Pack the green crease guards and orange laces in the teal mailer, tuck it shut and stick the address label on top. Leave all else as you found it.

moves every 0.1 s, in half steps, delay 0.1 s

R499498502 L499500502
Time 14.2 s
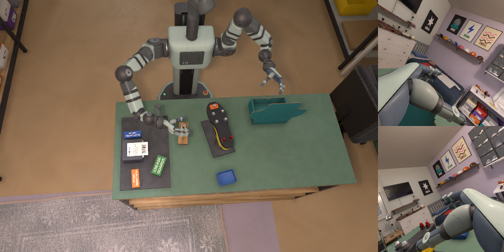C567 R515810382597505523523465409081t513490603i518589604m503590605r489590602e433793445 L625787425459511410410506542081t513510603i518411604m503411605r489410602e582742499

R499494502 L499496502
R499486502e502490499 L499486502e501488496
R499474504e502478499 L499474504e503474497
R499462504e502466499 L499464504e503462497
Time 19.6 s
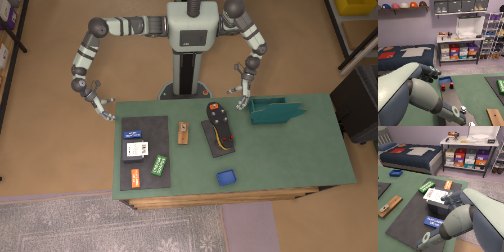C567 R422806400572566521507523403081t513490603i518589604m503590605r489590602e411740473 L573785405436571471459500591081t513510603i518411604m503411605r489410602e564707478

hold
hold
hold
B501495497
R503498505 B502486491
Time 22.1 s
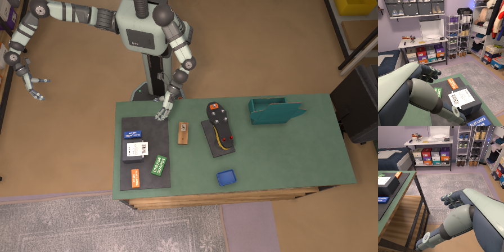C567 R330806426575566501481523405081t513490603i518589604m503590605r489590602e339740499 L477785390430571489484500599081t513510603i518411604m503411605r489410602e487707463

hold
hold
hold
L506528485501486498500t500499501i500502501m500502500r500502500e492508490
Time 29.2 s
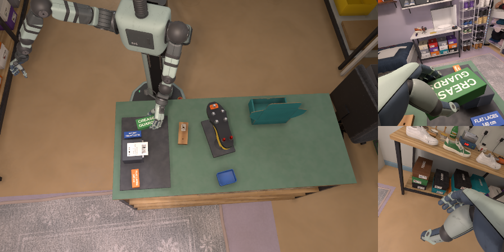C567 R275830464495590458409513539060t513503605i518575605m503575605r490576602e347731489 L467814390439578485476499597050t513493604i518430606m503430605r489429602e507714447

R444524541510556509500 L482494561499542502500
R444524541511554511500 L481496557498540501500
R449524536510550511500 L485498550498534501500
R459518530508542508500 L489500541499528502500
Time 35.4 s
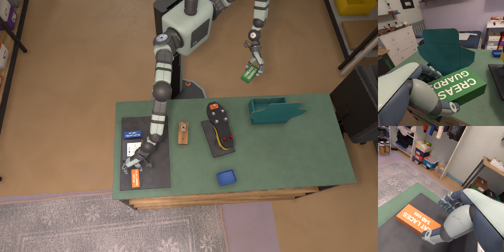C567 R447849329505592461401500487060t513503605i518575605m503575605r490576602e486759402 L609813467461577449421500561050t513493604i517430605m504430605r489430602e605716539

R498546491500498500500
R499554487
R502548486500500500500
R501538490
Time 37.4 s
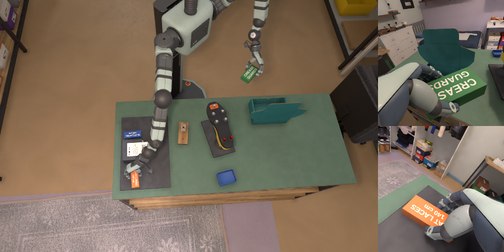C567 R446863324504592461401499486037t512513605i518561605m503562605r490566603e486777401 L609813468461577449421500561050t512493605i518431605m504430605r489430602e605716539

Rt501513498i500492499m500495499r500490499
Rt501512498m500494498
hold
Rm500494499
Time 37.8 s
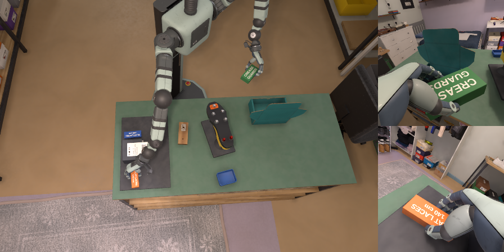C567 R446863324504592461401499486035t513514604i518561606m503562605r490565603e486777401 L609813468461577449421500561050t513493605i518431605m504430605r489430602e605716539

R507484504
R511448505
R516410510499492498500t500510499m500496499r500500499e512400501
R528390526499480496500t499508499i499494499e515370512
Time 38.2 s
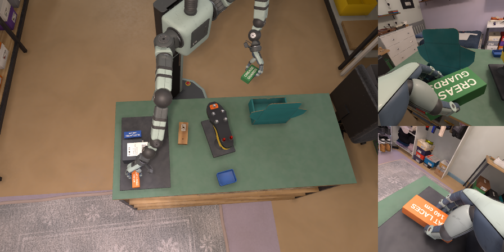C567 R448857324506592462401500485035t514513605i518560606m503560605r490560603e487766401 L609814467461577449421500561050t513493605i518431605m504430605r489430602e606716539

R541384540497470495500t498509499e509360527
R550388546498464493500t499512498r500501500e501366542
R554394547498460493500t499513498i500493498r500502500
R556396548498460493500t500514498
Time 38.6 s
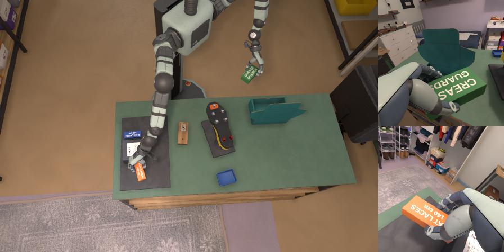C567 R458833332518591463407503463035t513513605i517560606m503561605r490562602e488736409 L609813468461577449421500561050t513493605i518431605m504430605r489430602e605716539

R556396546498460493500t500513498i500494499r500498500
R558394546498460493500i500494499r500498500
R559398549500460494500t501511499i500495499
R563402552500460494500t501512499i500494499e505432576
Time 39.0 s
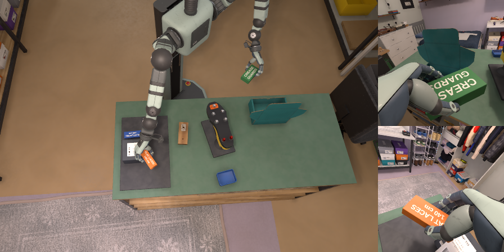C567 R470811341533589469422506437035t512513604i517560606m503561605r490562602e486716425 L609814467461577449421500561050t513493605i518431605m504430605r489430602e605716539

R568410555498458493500t501513498i500493499r500498499e535446571
R575420559498456493500t500512498i500494499e560460563
R584434564498456493500t500513498i500493499e566474557
R592448568498456493500t500512498r500499500e561484551
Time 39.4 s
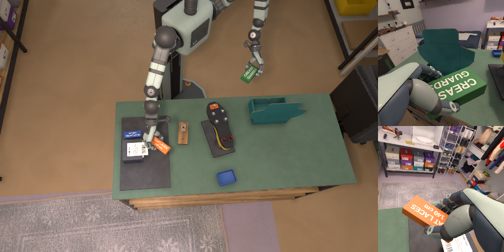C567 R486793353545587479446508416035t513513605i517561606m503561605r490561602e496707439 L609813467461577449421500561050t513493605i518431605m504430605r489430602e605716539

R597462571498456491500e543486549
R598476576498456491500e541492540
R598488576500458494500e545498533
R598496576500460494500e551506528 Lt502487499
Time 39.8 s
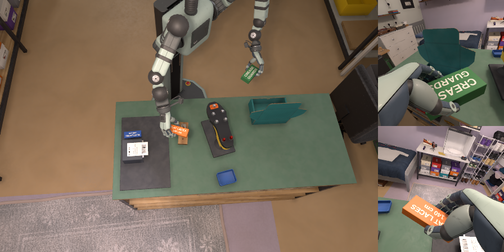C567 R508786368554584493475508404035t513513605i518560606m503561605r490562602e506705449 L609813468461577449421500561050t513493605i518431605m504430605r489430602e605716539

R602500575498462493500t500511499i500494499r500499500e544506530
R602502577500464494500t500512498e534502534
R600502576500466494500t500511499e530502535
R597506578500466494500t500509499i500495499e532506533
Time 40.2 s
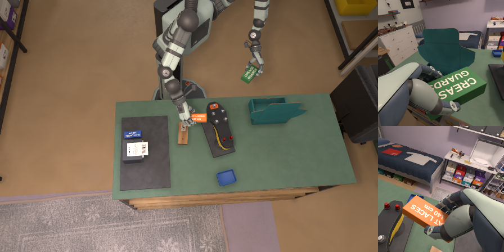C567 R530786384557582508503508400035t513513605i518560606m503561605r490562602e515705457 L610814467461577449421500561050t514493605i518430605m504430605r489430602e605716539

R598512576498466493500e524506527 Lt499487499
R598516574498464493500e520506518
R597522571498460493500t500511499e526512505
R595532571498458493500t500509499
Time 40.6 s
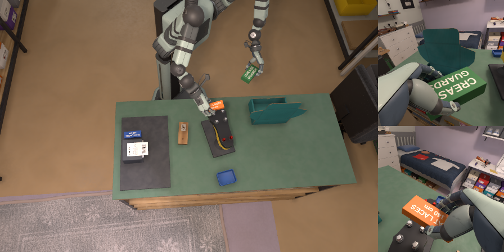C567 R552789400557580522529506404035t513513605i518560606m503561605r490562602e521707461 L609813468461577449421500561050t514493605i518430605m504430605r489430602e605716539

R587538562498458491500
R572544554498458491500t500511499e517524451
R557546542498462493500t500512498i500494498e506522439
R543544532499468496500t500509499i500495499
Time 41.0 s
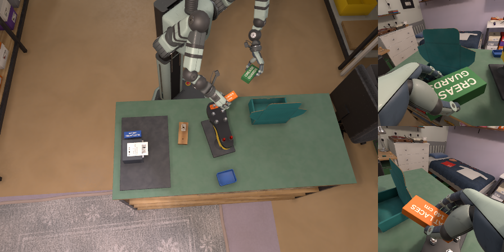C567 R570798413551577537557502418035t513513605i518560606m503561605r490561602e524711453 L610814468461577449421500561050t514493605i518430605m504430605r489430602e605716539

R525532521499478496500
R510514511
hold
hold
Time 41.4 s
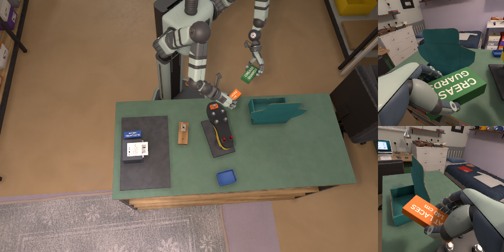C567 R575803417548576543567500426035t513513605i518560606m503561605r490561602e526714448 L610814467461577449421500561050t514493605i518430605m504430605r489430602e605716539

hold
hold
R498500499
R496502499 Lt498488499
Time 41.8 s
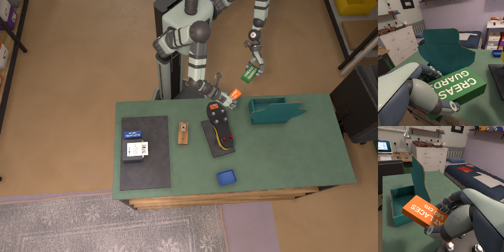C567 R575803417548576543567500426035t513513605i518560606m503561605r490561602e526714448 L610814468461577449421500561050t514493605i518430605m504430605r489430602e606716539

R494502498
hold
hold
R498498501
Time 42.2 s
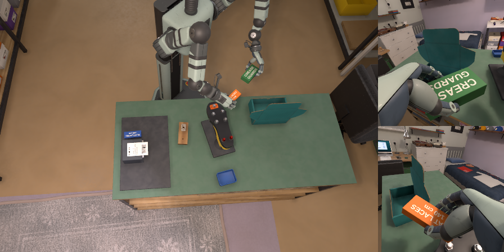C567 R575804416548576543567500426035t513513605i518560606m503561605r490561602e526715447 L610814468461577449421500561050t512493605i518431605m504430605r489430602e606716539

Lt501487499
B500502498
B500507493
B501514487
B502521482
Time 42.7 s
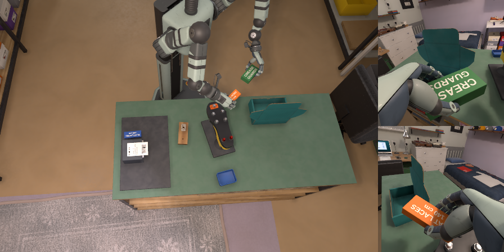C567 R574804416548576543566500425035t513513605i518560606m503561605r490561602e526715449 L610813467460577450422500562050t513493605i518431605m504430605r489430602e608716539

B503527476
B503533471
B504539465
B504544461
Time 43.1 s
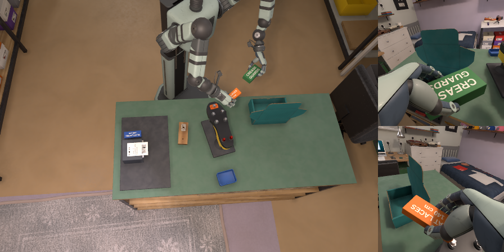C567 R575804420551576539560500420035t513513605i518560606m503561605r490561602e530715457 L615814468457577453426500568050t513493605i518431605m504430605r489430602e619716539

B505548456
B506552453
B507556449
B507560446
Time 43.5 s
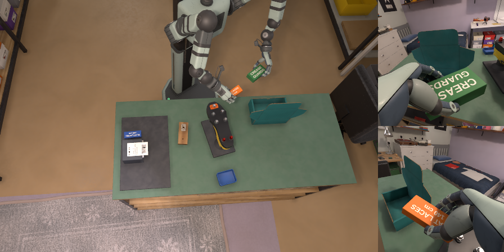C567 R577803426556576532549500413035t513513605i518560606m503561605r490561602e537715469 L622813468451577459436500577050t513493605i518431605m504430605r489430602e637716538

B507563443
B508565441
B508566439
B508567439
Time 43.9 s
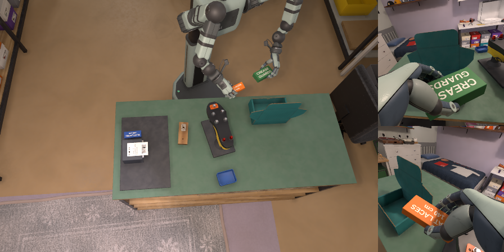C567 R580803433561576521533500406035t513513605i518560606m503561605r490561602e549715482 L632813467444577468450500587050t513493605i518431605m504430605r489430602e659716533

B508568438
B509568438
B509567439
B508565441
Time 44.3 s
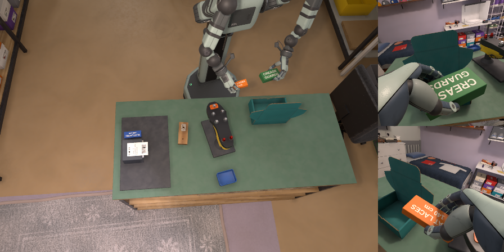C567 R585803440564576510515500401036t513513605i518560606m503561605r490561602e563715493 L642813463439577479467500594050t513493605i518431605m504430605r489430602e680716523

B507563443
B507561445
B507558447
B506554450
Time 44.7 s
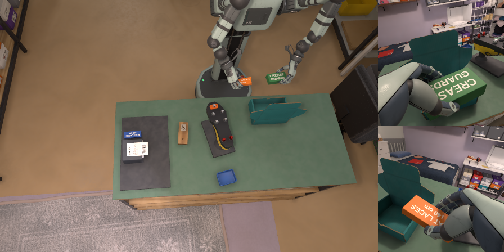C567 R591803445564577499498500400036t513513605i518560606m503561605r490561602e577715502 L651814458437577489484500599050t513493605i518431605m504430605r489430602e698716511

B506550455
B505545459
B504540463
B503535468
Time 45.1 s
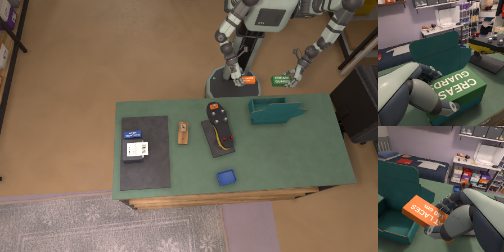C567 R595803448564577491485500401036t513513605i518560606m503561605r490561602e589715506 L657814453436576498497500600050t513493605i518431605m504430605r489430602e710716501

B503530474
L497498503 B502523479
B501517485
B500510491
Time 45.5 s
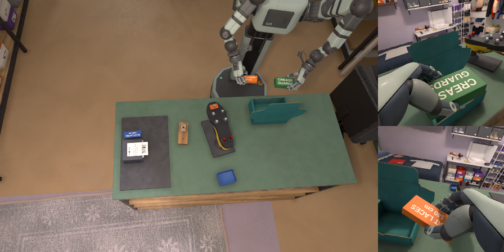C567 R598803449563577486478500402036t513513605i518560606m503561605r490561602e595715508 L660814450436576503504500600050t513493605i518431605m504430605r489430602e716716494

hold
hold
Lt502487499i499506500r501502499
hold
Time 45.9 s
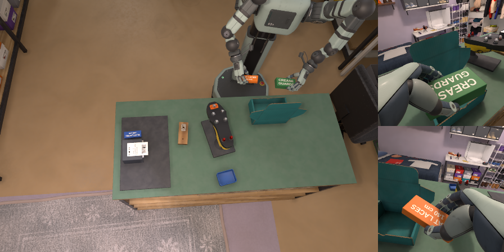C567 R598803450563576485477500403036t513513605i518560606m503561605r490561602e596715508 L660814450436577503505500600050t513493605i518431605m504430605r489430602e716716494

hold
hold
L487522478501500498500
L470548451499498496500t499487499
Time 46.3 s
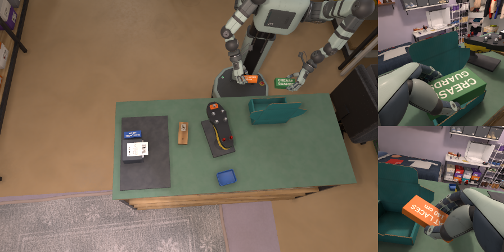C567 R598803450563577485477500403036t513513605i518560606m503561605r490561602e596715508 L660814450436577503505500600050t514493605i517430606m504430605r490430601e715717492

L456570430500498494500
L452580425500498492500
L455594434500498494500
L463602451499498496500
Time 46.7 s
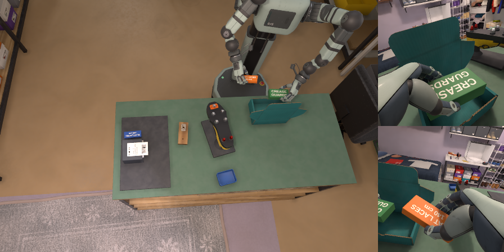C567 R598804450563577485477500403036t513513605i518560606m503561605r490561602e596715508 L651830435440580503504499600050t514493605i517430606m504430605r490430601e702732478

L476606473
L487602488
L492588498t498488499r500501500
L494572498
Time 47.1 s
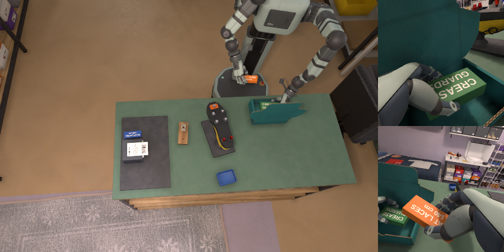C567 R598803450563576485477500403036t513513605i518560606m503561605r490561602e596714508 L646853430441581503504499600050t514493605i517430606m504430605r490430601e696752470

L494556498
L496540501
L498518501
L499504502
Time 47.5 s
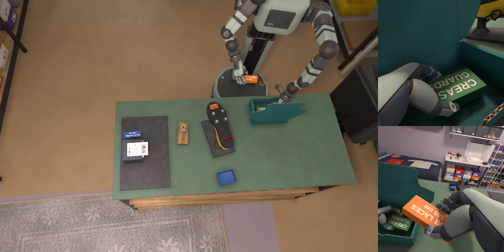C567 R598803450563576485477500403036t513513605i518560606m503561605r490561602e596714508 L645864429441581502504500600050t512493605i517431606m504430605r490430602e695761468

hold
Rt501509499i499495499
L501498502
Lt501487499m500504499
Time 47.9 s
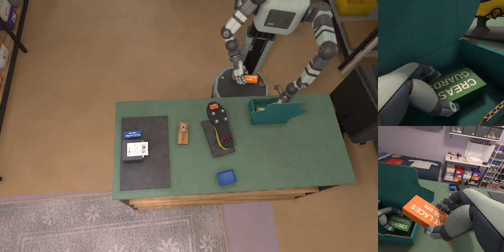C567 R598803450563576485477500403036t513513605i517561605m503561605r490561602e596714508 L645864429441581502503500600050t512493605i517431606m504430605r490430602e695761468

hold
L499496504
hold
hold
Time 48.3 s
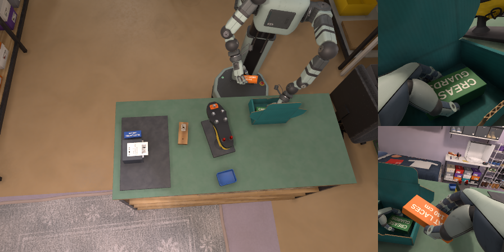C567 R598803450563576485477500403036t513513605i517561605m503561605r490561602e596714508 L645864429441581502503500600050t513493605i517431606m503430605r490430602e694761468

hold
L499500502t500494500i500503500m500502500r500501500
L499502502t499500500i500501500m500501500r500501500
L501502502t500501500i500499500m500499500r500499500
R504502501
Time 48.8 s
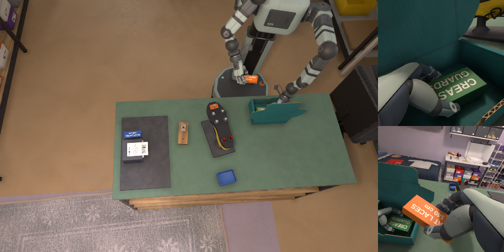C567 R598803450563576485477500403036t513513605i517561605m503561605r490561602e596714508 L645864429441581502503500600053t513495605i517430606m503430605r490430602e694761468

R527516491501494504500 Lt501500500i500498500m500498500r500498500
R553534479501490511500e521516483 L501494502t500501500r500498500
R575550468500486515500e515518481 L503474503t500505500i500495500m500495500r500495500
R585556460500484516500t499510499e510522478 L506448508t500508500i500492500m500492500r500491500
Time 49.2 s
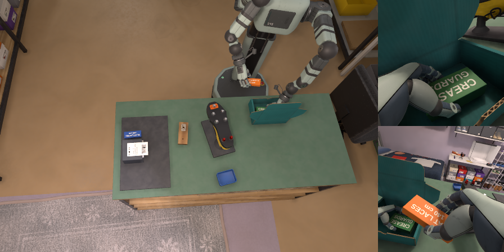C567 R608810445559580490484499401036t513513605i517561605m503561605r490561602e599717505 L645862429441581502503500600057t513496605i517427606m503427605r490427602e695759468

R591558460501482519500t499511498i500494499m501495498e507528473 L509420513t500505500
R591558460499482518500t499512498i500493499e508536469 L517400515501500498500
R591560462499482518500t499513498e508546463 L537392518502498492500
R589562462499484518500t500513498e511554457 L559394518506494485500
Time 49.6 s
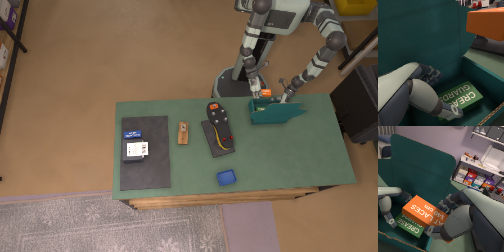C567 R627824436548588498498499400035t512513605i517560606m504560605r490561602e601724499 L649843432443582502503499600069t513501605i517421606m503420605r490419602e699740474

R582568466500484516500e508566455 L580402517510492480500
R569578473500486515500e505578452 L593412516511492476500
R546584481e507582456 L597418515511490474500
R528582489e502580463 L596418511512490472500
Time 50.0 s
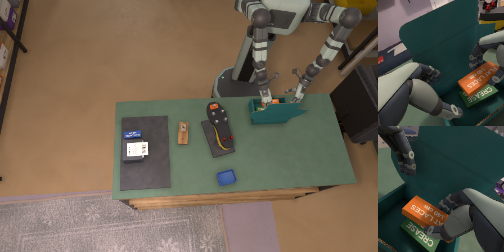C567 R641841429539592503507500400035t512513605i517560606m504560605r490561602e603739490 L669824434457590505496493600069t513501605i517420606m503420605r490419602e704718489

R515574498e491574471 L592424496512490472500
R506560500t500510499i500495499e493560480 L579434474511490476500
R502546501t500509499m500496499e502548486 L546464442508494486500
R502534501e505536491 L513494419
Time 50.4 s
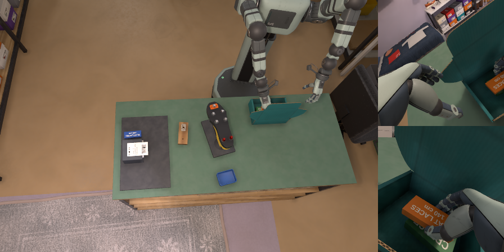C567 R644854429539592503507500400035t512512605i517560606m504560605r490561602e602752485 L685811429471595509488487598069t513501605i517420606m503420605r490419602e705711498

R502518499t501509499e501518496 L497510418
R500506500i500496499e501508498 L493508434
Re498502499 L494502467
R498496508
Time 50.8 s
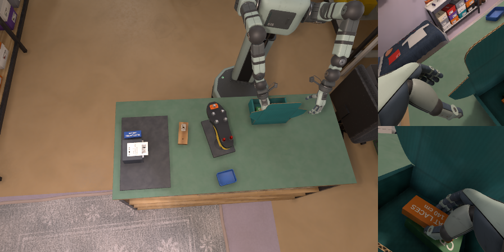C567 R644857428539592503507500400036t513512605i517560605m504560605r490561602e602754484 L685814414472595510488486598069t513501605i517420606m503420605r490419602e703717490

L498496506
hold
hold
hold
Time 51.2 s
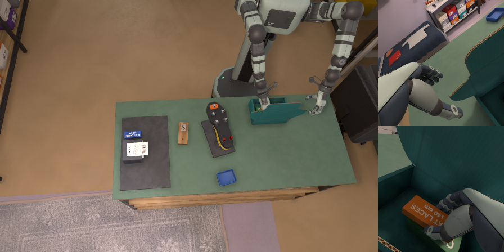C567 R644857429539592502507500400036t513512605i517560605m504560605r490561602e602754484 L685813415472595510488486598069t513501605i517420606m503420605r490419602e703717490

L496500501
R498498501 L496500501
hold
hold
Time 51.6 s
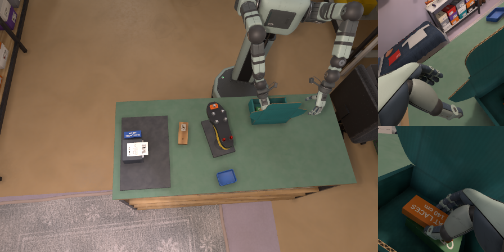C567 R644857428539592503507500400036t513512605i517560605m504560605r490561602e602754484 L684814414472595510488486598069t513501605i517420606m503420605r490419602e703718489

hold
R499502502t500505500i500498500m500498500 Lt500497500i500502500m500504501r499505501
Rt499500500i500499500m500499500 Lt500496500i500503500m500505501r499506501
Rt500499500i500501500m500501500r500501500 Lt500496500i500503500m500505500r500506500
Lt500496500i500503500m500504500r500504500
